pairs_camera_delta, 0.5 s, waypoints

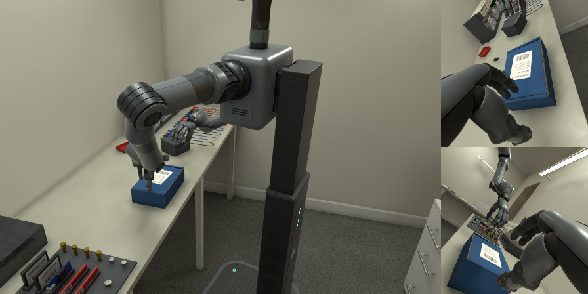R -187 -18 1621, -31 91 -27, -27 -36 -89, 62, tips 16 8 124, 27 86 125, 6 86 125, -16 86 121. L -277 137 1307, -1 90 44, 18 43 -88, 62, tips 17 -8 123, 27 -86 125, 6 -86 125, -16 -86 121. Base. Camera 865, 2 -90 -45

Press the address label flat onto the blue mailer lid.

R: position x=+0 y=+0 z=+1 grip=-1 thumb thumb_x=+0 thumb_y=+0 thumb_z=+0 index index_x=+0 index_y=+0 index_z=+0 middle middle_x=+0 middle_y=+0 middle_z=+0 ring ring_x=+0 ring_y=-1 ring_z=+0 | L: position x=-1 y=+5 z=-16 rotation rx=+0.0 ry=-0.2 rz=-0.1 grip=+1 thumb thumb_x=+0 thumb_y=+0 thumb_z=+0 index index_x=+0 index_y=+0 index_z=+0 middle middle_x=+0 middle_y=+0 middle_z=+0 ring ring_x=+0 ring_y=+0 ring_z=+0 | base forward=+0 left=+0 turn_left=+0.0
